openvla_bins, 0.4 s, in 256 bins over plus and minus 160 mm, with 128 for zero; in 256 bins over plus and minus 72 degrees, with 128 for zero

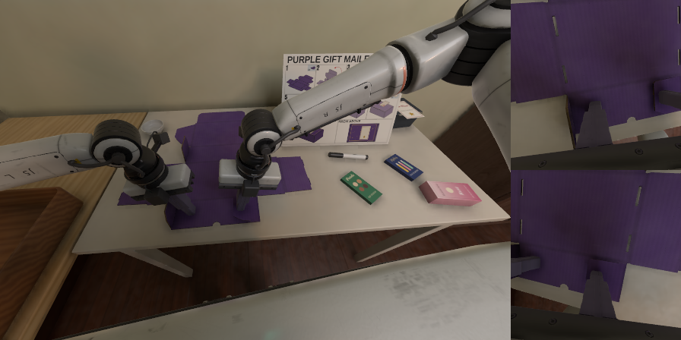R -41 99 481, -20 62 76, 98 5 21, 0. L -183 112 480, 15 60 78, 98 -17 -6, 0. Base. Camera 1240, 0 -62 -78

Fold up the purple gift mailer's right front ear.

148 102 98 129 136 122 1 133 116 124 128 130 126 0 128 128 128
